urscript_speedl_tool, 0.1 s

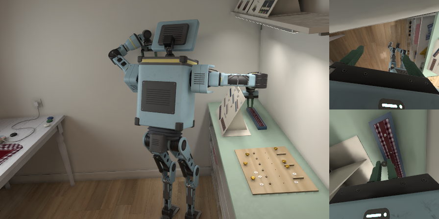R 581 793 1872, -1 100 0, 98 1 -19, 17. L -165 422 2180, 0 100 0, 89 0 -45, 110. Base. Camera 1670, -4 37 93, 100 10 0

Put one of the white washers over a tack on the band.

speedl(in_tool([0.000, 0.000, 0.000, 0.00, 0.00, 0.00]), a=5) # right
rq_move(227) # right
speedl(in_tool([0.000, 0.000, 0.000, 0.00, 0.00, 0.00]), a=5) # left
rq_move(0) # left
set_base([0.013, 0.010, 0.10])
